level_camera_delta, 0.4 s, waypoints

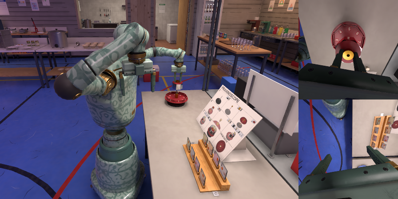R -43 295 687, 2 100 0, 96 -1 28, 110. L 229 513 1403, 0 100 0, 100 0 -6, 31. Base. Camera 715, 0 44 90, 100 0 0

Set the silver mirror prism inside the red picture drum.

R500500500 L504534497504500505469 B500500500
